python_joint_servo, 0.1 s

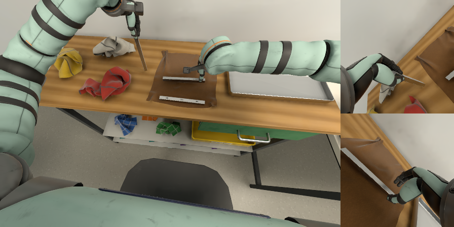R joints 89 44 -81 108 73 -90 113, 531 -50 893, 0 0 -100, 100 6 0, 34, tips 13 16 105, 18 63 105, 4 63 105. L joints 68 52 -30 110 94 -124 97, 553 187 1031, 0 -1 -100, -100 -1 0, 5, tips 13 -31 104, 17 -45 104, 3 -52 105. Torso joints 212. Base. Head 8 55. Camera 147 11 1312, 42 8 -90, 14 -99 -2
right.servo_j([1.546, 0.775, -1.416, 1.880, 1.278, -1.563, 1.981])
right.gripper.move(0.034)
right.move_thumb(0.013, 0.016, 0.105)
right.move_index(0.018, 0.063, 0.105)
right.move_middle(0.004, 0.063, 0.105)
left.servo_j([1.185, 0.913, -0.532, 1.928, 1.643, -2.159, 1.687])
left.gripper.move(0.005)
left.move_thumb(0.013, -0.031, 0.104)
left.move_index(0.017, -0.045, 0.104)
left.move_middle(0.003, -0.052, 0.105)
torso.move(0.212)
base.move(0.000, 0.000, 0.000)
head.move(0.138, 0.960)

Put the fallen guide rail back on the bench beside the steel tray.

right.servo_j([1.547, 0.776, -1.415, 1.882, 1.279, -1.565, 1.982])
right.move_thumb(0.012, 0.016, 0.105)
left.servo_j([1.231, 0.937, -0.510, 1.915, 1.724, -2.208, 1.703])
left.gripper.move(0.000)
left.move_thumb(0.012, -0.046, 0.098)
left.move_index(0.017, -0.039, 0.102)
left.move_middle(0.004, -0.041, 0.100)
head.move(0.141, 0.960)
